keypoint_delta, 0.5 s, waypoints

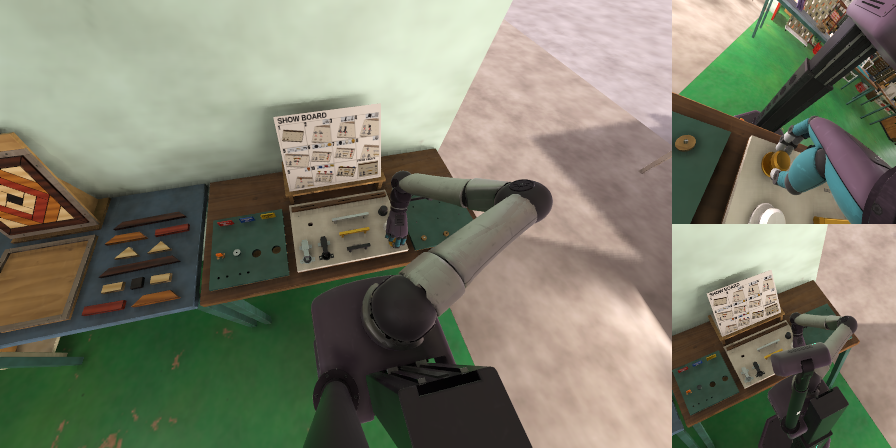R 238 820 402, 0 100 0, -4 0 -100, 26, tips 15 25 125, 24 65 125, 7 67 126, -10 40 62, -21 39 56. Base. Head -12 60. Camera 1752, 0 87 50, 100 0 0

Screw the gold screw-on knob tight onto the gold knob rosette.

R499501498522500471474500530t501511497i499497499m499495498r500501495l500501496
